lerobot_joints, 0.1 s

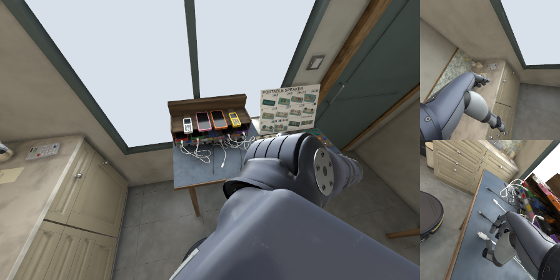R joints -45 43 31 69 111 -63 -99, 169 -567 18, -1 9 -100, 83 55 4, 8, tips 18 31 106, 18 63 108, 6 44 74, -10 41 66, -22 39 59. L joints 84 15 -50 88 45 -108 51, 608 60 520, 0 0 -100, -100 0 0, 96, tips 15 12 123, 21 -106 124, 4 -106 125, -13 -107 122, -28 -104 102. Torso joints 909. Base. Head -53 50. Camera 97 -62 756, 39 -51 -76, -79 -61 0
{"right_j1.pos": -45.0, "right_j2.pos": 43.4, "right_j3.pos": 31.5, "right_j4.pos": 69.0, "right_j5.pos": 111.1, "right_j6.pos": -63.1, "right_j7.pos": -99.0, "right_grip.pos": 8, "right_thumb_x.pos": 17.5, "right_thumb_y.pos": 30.9, "right_thumb_z.pos": 106.2, "right_index_x.pos": 17.9, "right_index_y.pos": 63.5, "right_index_z.pos": 107.9, "right_middle_x.pos": 6.5, "right_middle_y.pos": 43.7, "right_middle_z.pos": 74.1, "right_ring_x.pos": -9.7, "right_ring_y.pos": 40.6, "right_ring_z.pos": 65.7, "right_little_x.pos": -21.5, "right_little_y.pos": 38.9, "right_little_z.pos": 59.3, "left_j1.pos": 84.1, "left_j2.pos": 15.3, "left_j3.pos": -50.4, "left_j4.pos": 88.2, "left_j5.pos": 45.5, "left_j6.pos": -108.0, "left_j7.pos": 50.6, "left_grip.pos": 100, "left_thumb_x.pos": 15.1, "left_thumb_y.pos": 12.0, "left_thumb_z.pos": 123.1, "left_index_x.pos": 21.1, "left_index_y.pos": -105.6, "left_index_z.pos": 124.2, "left_middle_x.pos": 4.0, "left_middle_y.pos": -106.2, "left_middle_z.pos": 125.3, "left_ring_x.pos": -12.5, "left_ring_y.pos": -106.9, "left_ring_z.pos": 121.5, "left_little_x.pos": -28.1, "left_little_y.pos": -104.4, "left_little_z.pos": 102.2, "t1.pos": 908.6, "forward.pos": 0.0, "left.pos": 0.0, "turn_left.pos": 0.0, "pan.pos": -52.6, "tilt.pos": 49.7}

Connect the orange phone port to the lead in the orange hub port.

{"right_j1.pos": -44.6, "right_j2.pos": 43.4, "right_j3.pos": 31.3, "right_j4.pos": 68.4, "right_j5.pos": 111.2, "right_j6.pos": -63.3, "right_j7.pos": -99.2, "right_grip.pos": 8, "right_thumb_x.pos": 17.6, "right_thumb_y.pos": 30.9, "right_thumb_z.pos": 106.2, "right_index_x.pos": 17.3, "right_index_y.pos": 63.9, "right_index_z.pos": 107.9, "right_middle_x.pos": 6.5, "right_middle_y.pos": 43.4, "right_middle_z.pos": 73.4, "right_ring_x.pos": -9.7, "right_ring_y.pos": 40.6, "right_ring_z.pos": 65.4, "right_little_x.pos": -21.4, "right_little_y.pos": 39.0, "right_little_z.pos": 59.3, "left_j1.pos": 84.1, "left_j2.pos": 15.2, "left_j3.pos": -50.4, "left_j4.pos": 88.2, "left_j5.pos": 45.5, "left_j6.pos": -107.9, "left_j7.pos": 50.6, "left_grip.pos": 100, "left_thumb_x.pos": 15.0, "left_thumb_y.pos": 12.0, "left_thumb_z.pos": 123.1, "left_index_x.pos": 21.1, "left_index_y.pos": -105.6, "left_index_z.pos": 124.2, "left_middle_x.pos": 4.0, "left_middle_y.pos": -106.2, "left_middle_z.pos": 125.3, "left_ring_x.pos": -12.6, "left_ring_y.pos": -106.9, "left_ring_z.pos": 121.5, "left_little_x.pos": -28.2, "left_little_y.pos": -104.4, "left_little_z.pos": 102.2, "t1.pos": 908.6, "forward.pos": 0.1, "left.pos": -0.1, "turn_left.pos": 0.0, "pan.pos": -52.5, "tilt.pos": 49.7}
